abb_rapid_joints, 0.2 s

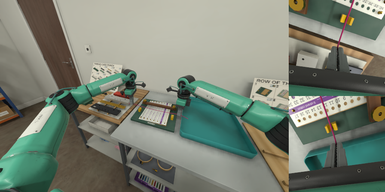R joints 94 12 -84 72 -88 97 -21, 669 -3 876, 0 0 -100, 99 -16 0, 3. L joints 92 46 -81 81 -90 100 -48, 676 336 878, 0 -1 -100, -99 -12 0, 3. Torso joints 451. Base. Head 21 29. Camera 141 34 1269, 82 31 -48, 35 -94 0
T_ROB_R: MoveAbsJ [94.0,11.8,-84.4,71.6,-88.3,97.2,-20.8], vmax, fine, tool0;
T_ROB_R: g_MoveTo 2.6;
T_ROB_L: MoveAbsJ [91.7,46.4,-80.8,80.8,-90.3,100.2,-48.4], vmax, fine, tool0;
T_ROB_L: g_MoveTo 2.6;
Set_torso [451.0];
Set_base [0.0,0.0,0.0];
Set_head [20.7,28.6];

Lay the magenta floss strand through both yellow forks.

T_ROB_R: MoveAbsJ [93.2,12.2,-84.8,72.3,-88.8,96.4,-20.6], vmax, fine, tool0;
T_ROB_R: g_MoveTo 5.7;
T_ROB_L: MoveAbsJ [90.8,46.8,-81.0,81.6,-90.7,99.2,-48.2], vmax, fine, tool0;
T_ROB_L: g_MoveTo 5.9;
Set_base [0.2,0.0,0.0];
